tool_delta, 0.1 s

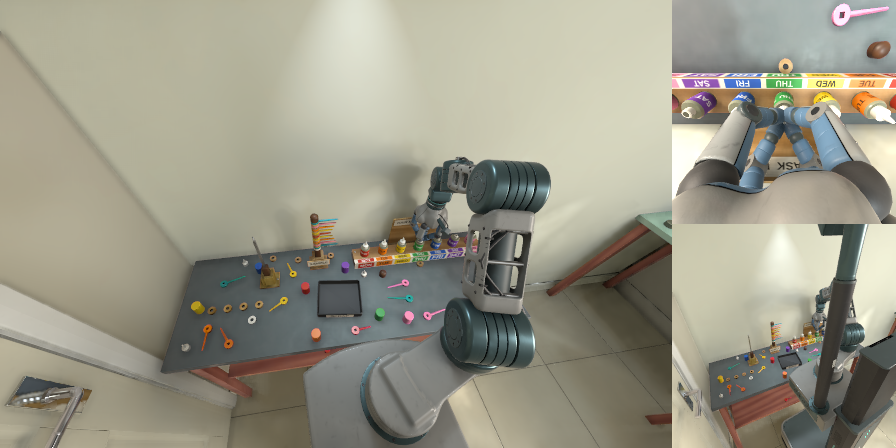R 324 682 570, 0 100 0, -80 0 60, 0, tips 0 -9 156, 10 0 157, 0 9 157, -8 0 156. Base. Camera 788, 0 73 68, 100 0 0

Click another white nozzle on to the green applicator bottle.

R500500503500500500500t500498500i502500500m500502500r498500500 B500500500
